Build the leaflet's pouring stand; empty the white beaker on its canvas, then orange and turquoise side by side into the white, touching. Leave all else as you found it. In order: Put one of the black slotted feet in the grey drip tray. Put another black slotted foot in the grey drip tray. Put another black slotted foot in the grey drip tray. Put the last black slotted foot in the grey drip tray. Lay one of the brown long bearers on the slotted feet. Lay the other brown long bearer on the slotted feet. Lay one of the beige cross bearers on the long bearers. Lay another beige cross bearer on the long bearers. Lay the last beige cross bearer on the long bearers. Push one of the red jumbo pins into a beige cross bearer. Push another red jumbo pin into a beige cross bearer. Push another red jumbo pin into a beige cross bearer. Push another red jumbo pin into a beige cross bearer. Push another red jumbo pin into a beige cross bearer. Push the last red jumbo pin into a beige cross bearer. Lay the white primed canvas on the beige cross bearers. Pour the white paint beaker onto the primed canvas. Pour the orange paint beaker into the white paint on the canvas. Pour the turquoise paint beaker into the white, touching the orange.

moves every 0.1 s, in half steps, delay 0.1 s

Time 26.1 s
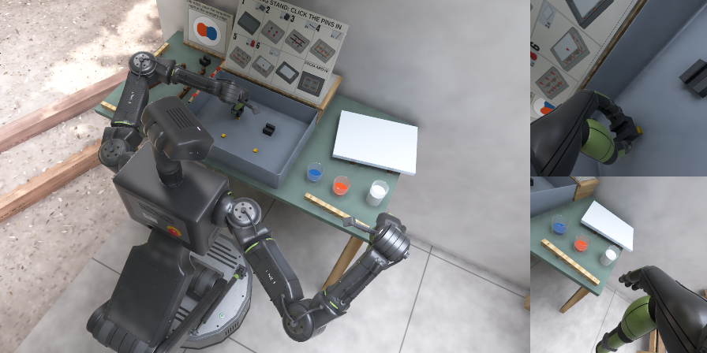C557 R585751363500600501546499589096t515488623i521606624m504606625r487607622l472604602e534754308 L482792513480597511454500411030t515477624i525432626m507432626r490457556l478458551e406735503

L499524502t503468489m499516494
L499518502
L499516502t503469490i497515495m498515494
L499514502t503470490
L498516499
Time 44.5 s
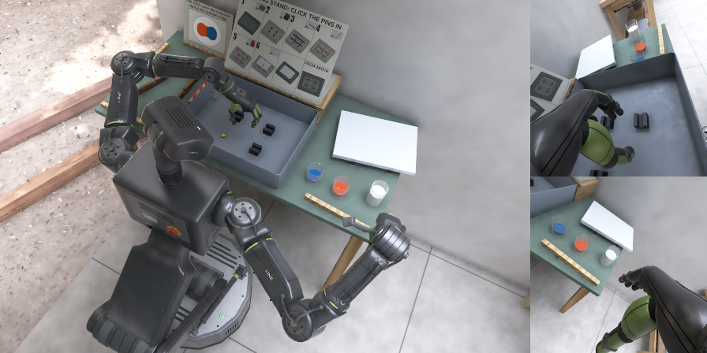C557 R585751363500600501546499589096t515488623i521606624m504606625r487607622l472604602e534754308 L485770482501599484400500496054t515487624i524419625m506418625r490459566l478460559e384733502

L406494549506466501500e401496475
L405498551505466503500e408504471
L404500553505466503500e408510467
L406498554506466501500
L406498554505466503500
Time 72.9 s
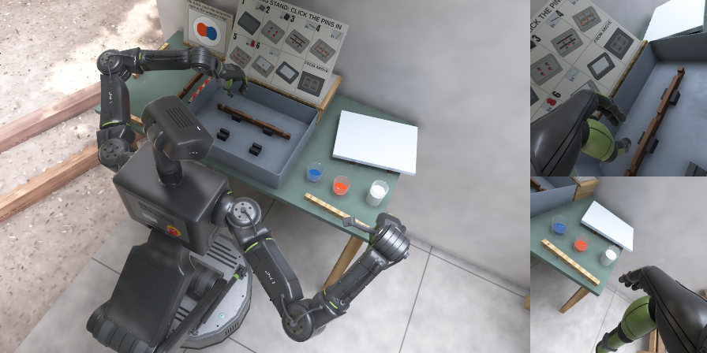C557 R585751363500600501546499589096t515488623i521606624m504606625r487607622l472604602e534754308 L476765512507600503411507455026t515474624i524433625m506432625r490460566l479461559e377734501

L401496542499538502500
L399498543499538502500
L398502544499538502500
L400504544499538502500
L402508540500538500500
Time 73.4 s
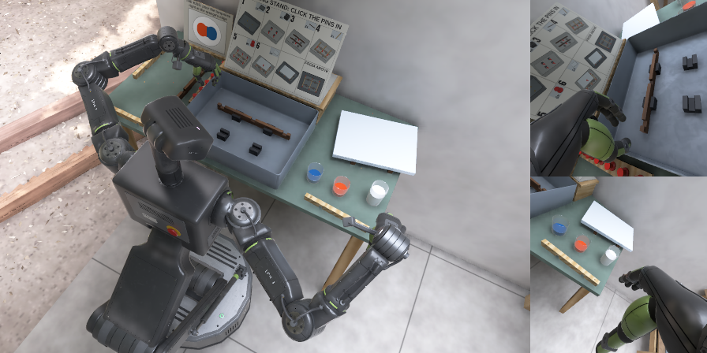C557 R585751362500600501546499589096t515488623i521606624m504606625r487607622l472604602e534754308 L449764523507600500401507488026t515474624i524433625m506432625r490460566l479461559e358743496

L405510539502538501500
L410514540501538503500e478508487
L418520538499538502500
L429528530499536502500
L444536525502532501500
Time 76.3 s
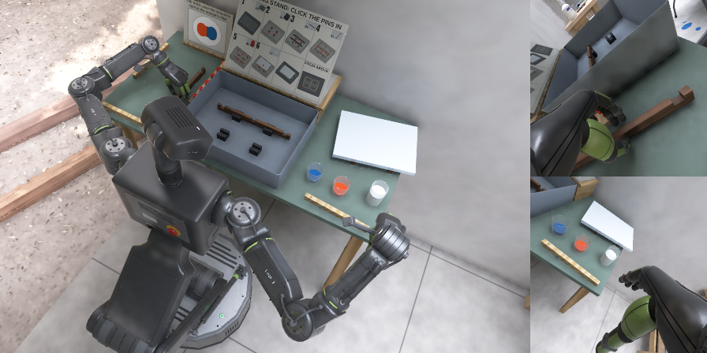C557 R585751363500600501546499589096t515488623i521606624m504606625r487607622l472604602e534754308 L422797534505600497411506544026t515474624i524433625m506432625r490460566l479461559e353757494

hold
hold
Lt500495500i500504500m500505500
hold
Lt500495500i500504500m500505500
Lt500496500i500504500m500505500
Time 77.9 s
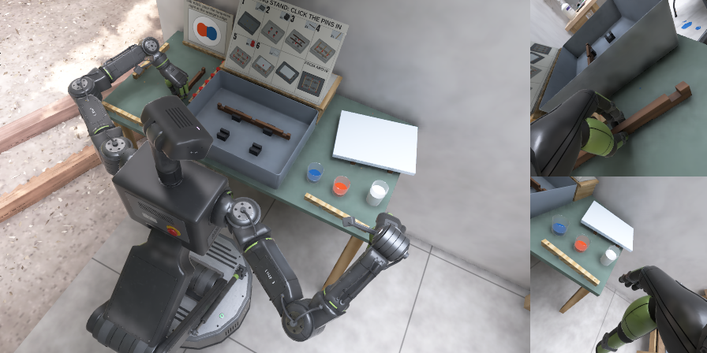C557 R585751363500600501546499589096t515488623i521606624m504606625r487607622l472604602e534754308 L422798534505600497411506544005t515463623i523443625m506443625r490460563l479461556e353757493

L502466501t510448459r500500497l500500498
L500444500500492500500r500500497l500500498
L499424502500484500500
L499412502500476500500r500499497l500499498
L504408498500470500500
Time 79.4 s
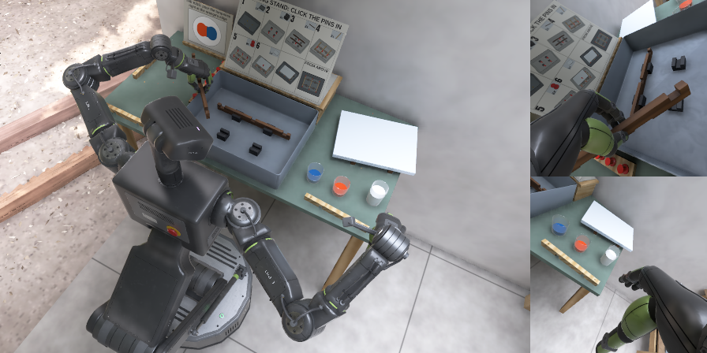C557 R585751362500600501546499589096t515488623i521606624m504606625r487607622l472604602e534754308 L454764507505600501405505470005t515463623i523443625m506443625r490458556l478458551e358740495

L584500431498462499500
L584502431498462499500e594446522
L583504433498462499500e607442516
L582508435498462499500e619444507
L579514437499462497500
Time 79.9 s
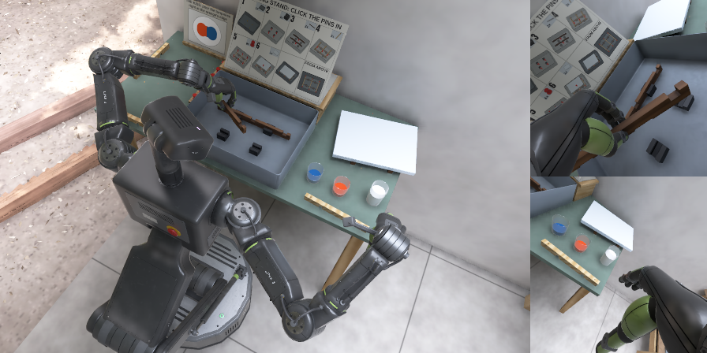C557 R585751362500600501546499589096t515488623i521606624m504606625r487607622l472604602e534754308 L479766487504600502423504437005t515463623i523443625m506443625r490458556l478458551e384726500

L572518440501462498500
L563524449500464500500
L548530461498468499500
L529540478498474499500
L512546491500478500500
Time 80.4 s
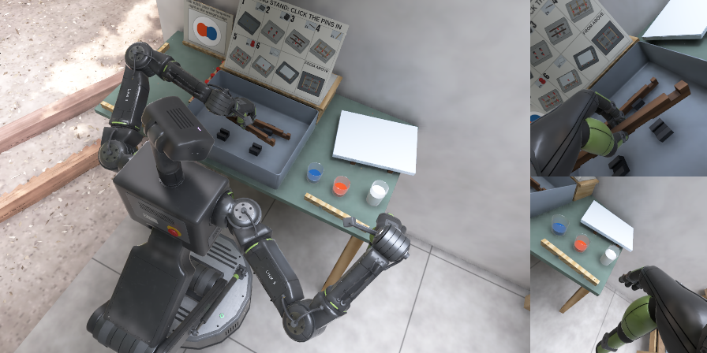C557 R585751362500600501546499589096t515488623i521606624m504606625r487607622l472604602e534754308 L493774477503600503444504417005t515463623i523443625m506443625r490458556l478458551e412720496

L504556498500480500500e540512495
L500564500501482498500e535518500
L499554502498488499500e525520501
L499536502498494499500
L499518502500498500500
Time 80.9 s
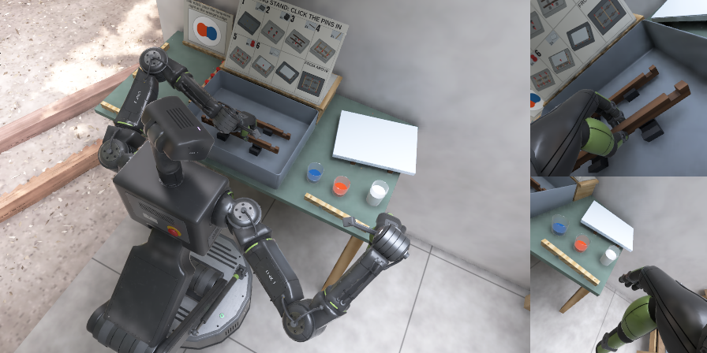C557 R585751363500600501546499589096t515488623i521606624m504606625r487607622l472604602e534754308 L493787476503600503454504411005t515463623i523443625m506443625r490458556l478458551e419725497

hold
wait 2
L499500502
L497502501500502500500
L497506501503502499500
L497506501503502499500
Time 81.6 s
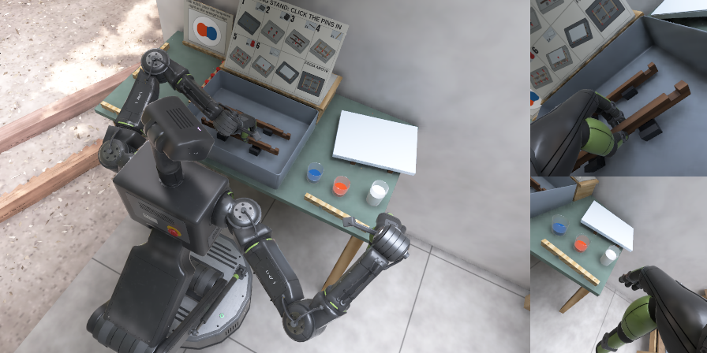C557 R585751362500600501546499589096t515488623i521606624m504606625r487607622l472604602e534754308 L493788476503600504453505412005t515463623i523443625m506443625r490458556l478458551e420725497

L498508499503502499500
L498508499503504499500
L497508501
L499510502
L499510502
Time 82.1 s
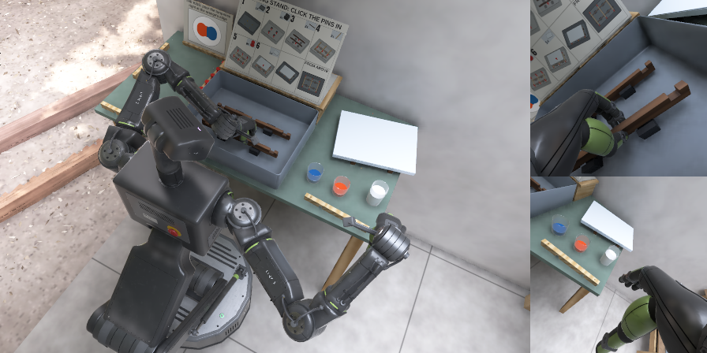C557 R585751362500600501546499589096t515488623i521606624m504606625r487607622l472604602e534754308 L493790476504600506452507413005t515463623i523443625m506443625r490458556l478458551e420726497

L499510502
L499510502t509448461r500499500
L499512502
L499514502
L501500503500500500500
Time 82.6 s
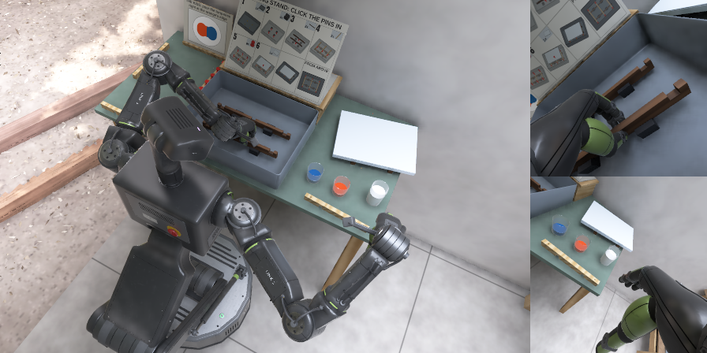C557 R585751362500600501546499589096t515488623i521606624m504606625r487607622l472604602e534754308 L493792476504600506452508413005t515463623i523443625m506443625r490457556l478458551e420727497

L499500502
hold
hold
hold
hold
L496502502499500502500
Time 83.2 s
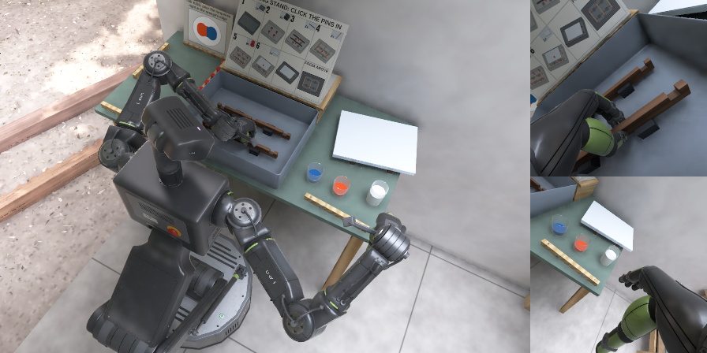C557 R585751363500600501546499589096t515488623i521606624m504606625r487607622l472604602e534754308 L493792476505600506452508413005t515463623i523443625m506443625r490457556l478458551e420727497

L494502503
L495502501
L499500497
L501500498
L504500500
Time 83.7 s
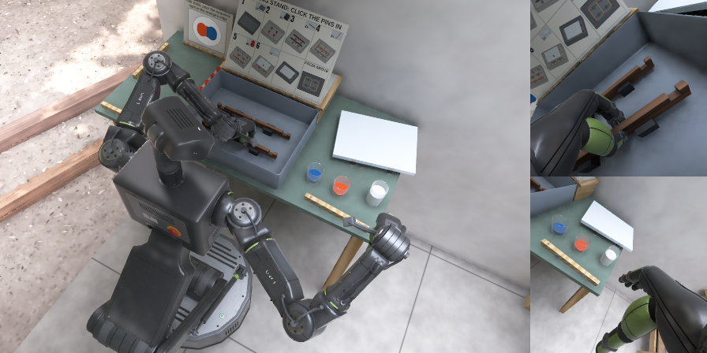C557 R585751363500600501546499589096t515488623i521606624m504606625r487607622l472604602e534754308 L492793476504600506452507413005t515463623i523443625m506443625r490457556l478458551e421728497

L503500506
L499500509
L497500505
L496500500
hold
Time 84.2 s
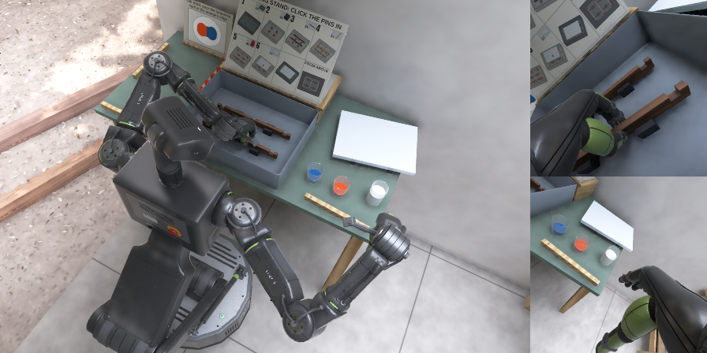C557 R585751363500600501546499589096t515488623i521606624m504606625r487607622l472604602e534754308 L493793476504600506452507413005t515463623i523443625m506443625r490457556l478458551e420728497

hold
hold
L500502500
L498506499
L498506499
Lt509449462i494530482m498530479
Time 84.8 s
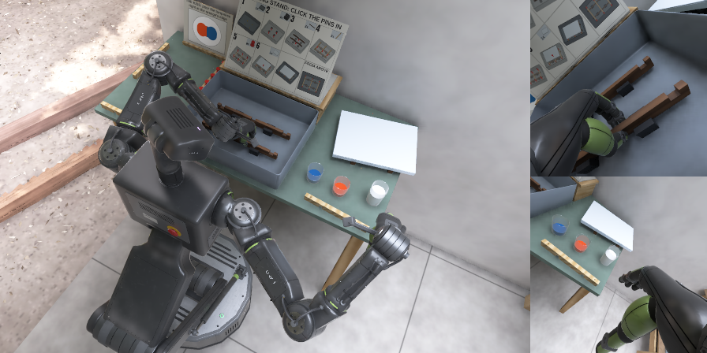C557 R585751363500600501546499589096t515488623i521606624m504606625r487607622l472604602e534754308 L493794476504600506452507413005t515463623i523443625m506443625r490457556l478458551e421729498

hold
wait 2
Ri501500500r500492501l500499501
Ri502500500m501500500r500462496l502480507
Rm502500500r502438471l505448498
Ri502500500m502500500r502448450l507438471
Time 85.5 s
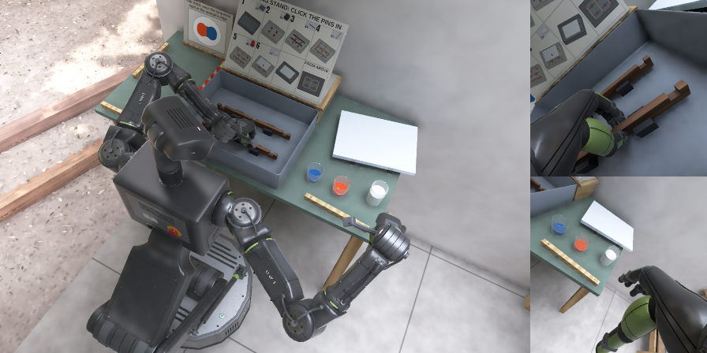C557 R585751363500600501546499589096t515488623i523605624m505606625r487564615l474578609e534754308 L493794476504600506452507413005t515463623i524443625m506443625r490457556l478458551e421729498

Rr503476452l505461452
Rl502488464
Rl500501484
Rr500500498
R497498510t500511501i500485501m500488500r500500499l500500497 Lt503470486i497516493m499517491
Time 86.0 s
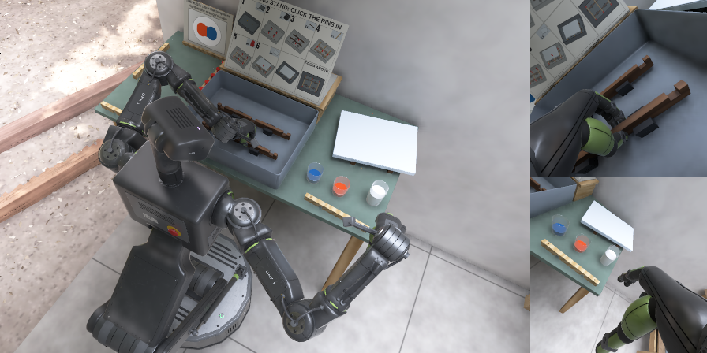C557 R585751363500600501546499589096t515488623i524605624m506606625r490540567l479539561e534754308 L493794476504600506452507413005t515463623i524443625m506443625r490457556l478458551e421729498

R495498525t500512501 Lt501500500i500501500m500501500
R492498546500502500500t500513501i500488500m500488500 Lt500502500i500498500m500498500
R488500567t500512500i500489500m500488500 Lt500503500i500496500m499496500
R484504586501502498500t500512500i500488500m500488500 Lt500509499i500491499m500492499r500501502l500501501
R484510599503504499500t500512500i500489500m500488500 L499500502t500509500i500491499m500491499r500500504l501502505
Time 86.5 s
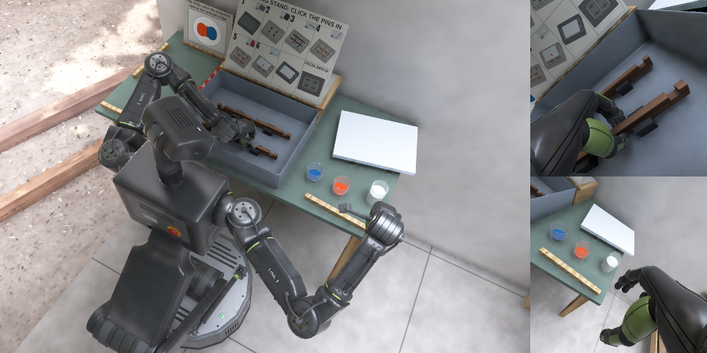C557 R583752376501600501547499588062t515508624i524582626m506586625r490540566l478539560e538752311 L492794476504600506452507413015t515468624i524437625m506438625r490457556l478458551e421729497

R482520605503504499500t500511500i500495500m500488500 Lt500506501i500495500m500495500r500501504l500501503
R482530605503504499500t500509500i500495500m500495500 Lt500501501i500500501m500499501r500503504l501502505
R485542593503504499500t500502500i500496500m500495500 Li500502501r500503504
R487558574503504499500t500503500 L499500502t500499500m500501500r500501505l501501504
R491574548t500508499i499495499m500494499r500500499l501501499e496506495 L499492502l500500502
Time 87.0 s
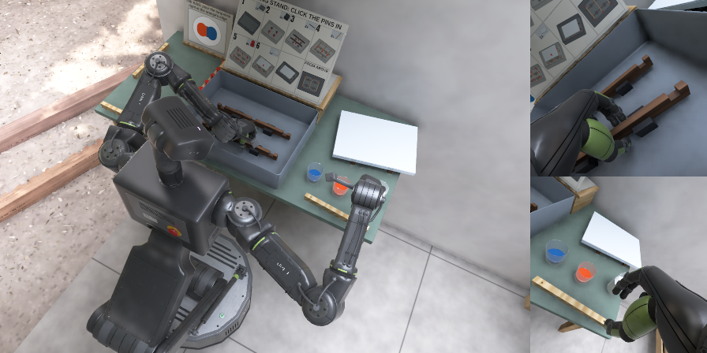C557 R580762402501600502550497586041t515518625i524574626m506574625r490540566l478539560e546750317 L493794476504600506452507413025t515473624i524433626m506433626r490460564l479461558e421729497

R495588520504502498500t500502500i500499500m500499500r499500500l501500500e475512479 L497478501r500500502l500500502
R498590503504504498500r499500500 L497456501500496500500t500507500i500493500m500493500r500500501
R497582498r500500501 L498438499500490500500
R497568498i500501500 L497434501500486500500
R500548500 L495438504498486499500e497466485
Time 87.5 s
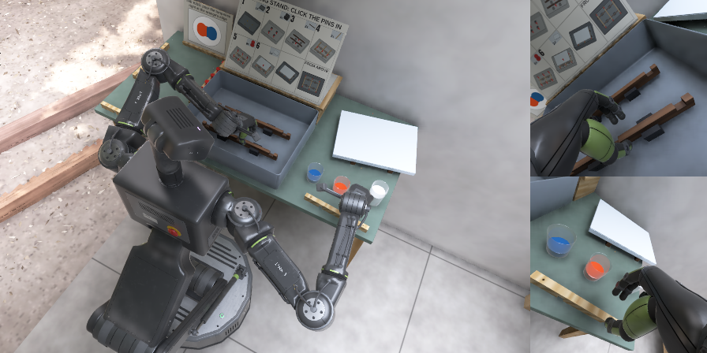C557 R579786404502600504552495585038t515521625i524573625m506573625r490540566l479539560e540751312 L492781476503600506458507409038t515479624i524427626m506427625r490460566l479461560e420723495

R499526502 L486448515498484499500e485468489
R499510502 L471454534500480500500
L451464552500476500500
L436472569500472500500
L428480576500470500500
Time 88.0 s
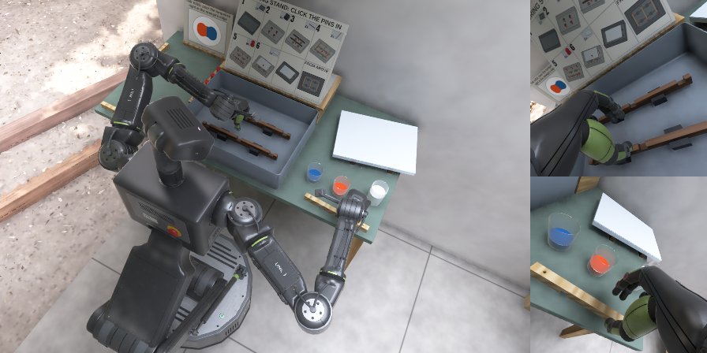C557 R579788404503600504552495585038t515521625i524573625m506573625r490540566l479539560e539751312 L483771486503600506476507403038t515480624i524427626m506426625r490460566l479461560e409718496

L427486578499472502500
L426490579499472502500e429504507
L426494579500472500500e428506504
L426496579500474500500e431512503
L426498579500474500500e434516501
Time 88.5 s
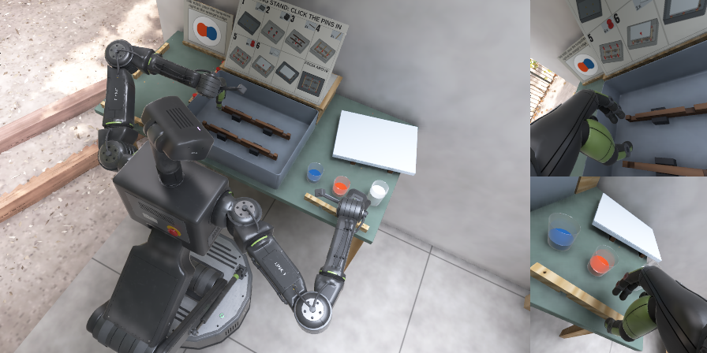C557 R579788404503600504552495585038t515521625i524573625m506573625r490540566l479539560e539751312 L463769507501600506501506400038t515480624i524427626m506426625r490460566l479461560e389720498

L426498579500474500500e438516499
L426498579502474501500
L426498579502474501500
L426500579500474500500
L426500579500474500500
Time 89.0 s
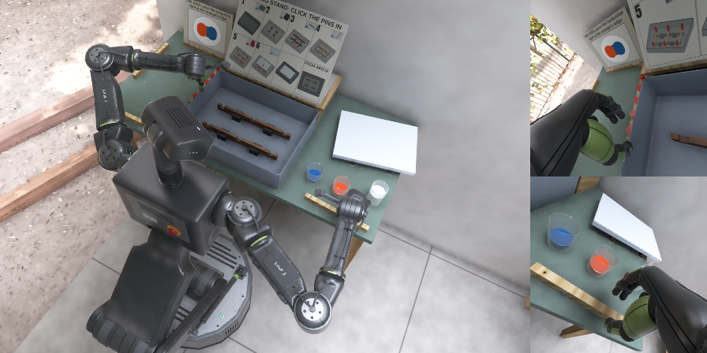C557 R579788404503600504552495585038t515521625i524573625m506573625r490540566l479539560e539751312 L443769528499600506525506403038t515480624i524427626m506426625r490460566l479461560e374725497

L424500578500474500500e463512492
L426500579500476500500e468508491
L426498579500476500500
L426500579502474501500
L427500578502474501500
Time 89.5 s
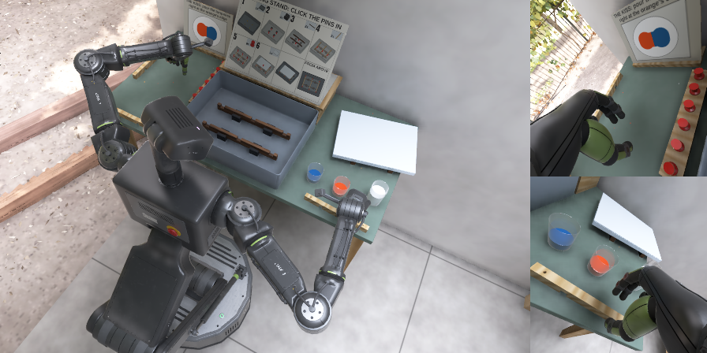C557 R579788404503600504552495585038t515521625i524573625m506573625r490540566l479539560e539751312 L423769549498600505547505412038t515480624i524427626m506426625r490460566l479461560e366729496

L427500578500474500500
L427500578500474500500e502506504
L427502578500474500500e507502504
L427504578502474501500e516506509
L427508578502472501500e525506512
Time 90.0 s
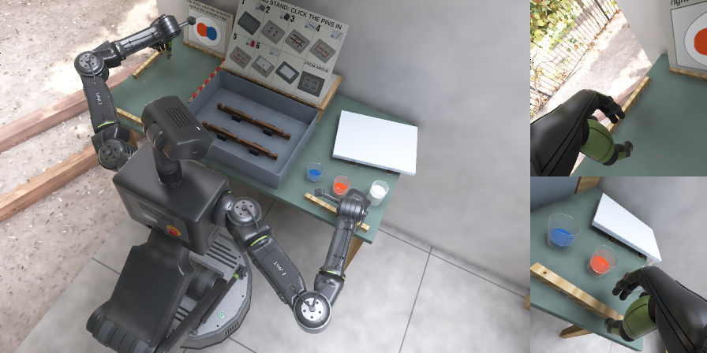C557 R579788404503600504552495585038t515521625i524573625m506573625r490540566l479539560e539751312 L401770571497600503569505428038t515480624i524427626m506426625r490460566l479461560e367731497

L428512579502472501500
L434514573502474501500
L442520563500474500500
L457526549500478500500
L475534531502482501500
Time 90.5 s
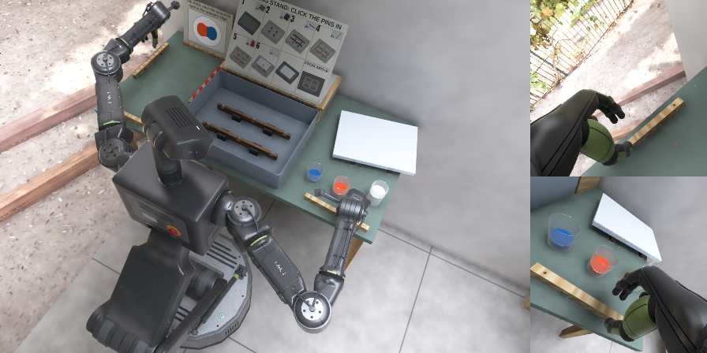C557 R579788405503600504552495585038t515521625i524573625m506573625r490540566l479539560e539751312 L386775587496600501583504444038t515480624i524427626m506426625r490460566l479461560e379735502

L489542515502486501500
L497552505503486499500
L502552501503490499500
L502542501500494500500
L500526500
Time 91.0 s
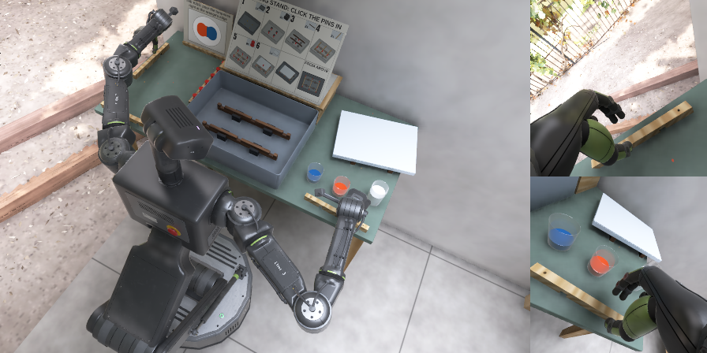C557 R579788405503600504552495585038t515521625i524573625m506573625r490540566l479539560e539751312 L385787589496600502589505454038t515480624i524427626m506426625r490460566l479461560e383742504

hold
hold
hold
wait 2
R498496499 L498498499
hold
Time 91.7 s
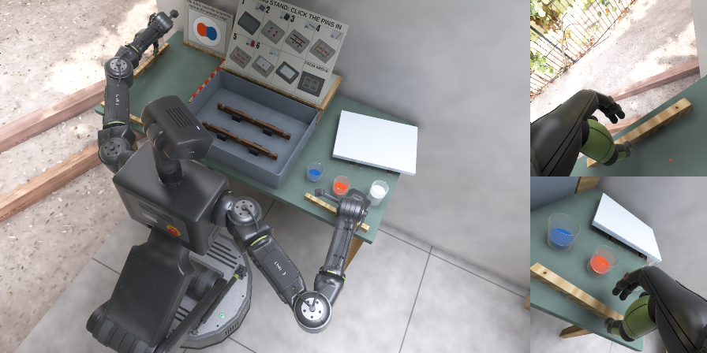C557 R579788404503600504552495585038t515521625i524573625m506573625r490540566l479539560e539751312 L385789589496600502589505454038t515480624i524427626m506426625r490460566l479461560e383743504

hold
hold
R501510503
R501524503
R499536502
R500540500e498506499
